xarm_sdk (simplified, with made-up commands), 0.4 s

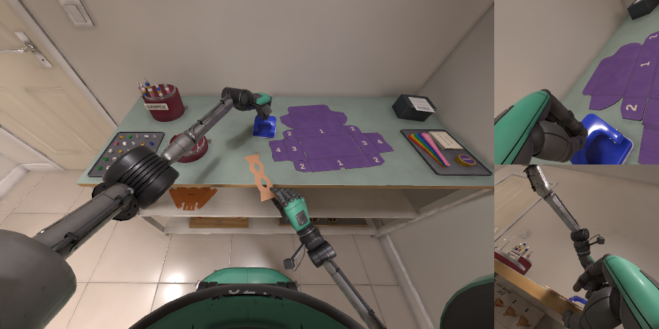R 393 -90 785, 80 50 -34, 29 18 94, 17, tips 15 25 124, 15 69 125, 6 44 74, -10 40 66, -21 39 59. L 704 -75 883, 23 -20 -95, -75 58 -31, 0, tips 13 -40 124, 22 -48 125, 4 -50 125, -12 -51 122, -27 -53 109. Base. Head 0 46. Camera 127 0 1302, 61 0 -79, 0 -100 0
right.set_servo_cartesian([392.9, -90.3, 785.2, 110.0, 0.2, 122.2])
right.set_gripper_position(151)
right.move_thumb(15.1, 24.6, 124.2)
right.move_index(14.9, 69.2, 125.2)
right.move_middle(6.4, 43.9, 74.2)
right.move_ring(-9.7, 39.8, 65.7)
right.move_little(-21.0, 39.2, 59.2)
left.set_servo_cartesian([703.8, -74.6, 882.6, -162.0, -1.0, -127.9])
left.set_gripper_position(0)
left.move_thumb(13.2, -40.3, 124.0)
left.move_index(21.9, -48.3, 124.9)
left.move_middle(3.6, -49.9, 124.7)
left.move_ring(-12.2, -51.1, 121.7)
left.move_little(-27.3, -53.1, 109.3)
base.move(0.0, 0.0, 0.0)
head.move(0.0, 46.0)

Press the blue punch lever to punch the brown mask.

right.set_servo_cartesian([392.6, -82.6, 785.3, 110.0, 0.2, 119.8])
right.set_gripper_position(98)
right.move_thumb(15.1, 28.0, 124.2)
right.move_index(14.9, 65.7, 125.2)
right.move_middle(6.3, 43.8, 74.5)
right.move_ring(-9.7, 39.8, 65.5)
right.move_little(-21.1, 39.0, 59.7)
left.set_servo_cartesian([703.9, -74.5, 882.4, -162.0, -1.0, -127.8])
left.move_thumb(14.7, -43.4, 123.5)
left.move_index(21.5, -49.5, 125.0)
left.move_middle(3.8, -49.0, 124.5)
left.move_ring(-12.2, -51.4, 121.7)
left.move_little(-27.4, -53.3, 109.4)
base.move(0.2, -0.2, 0.0)
head.move(0.1, 45.9)
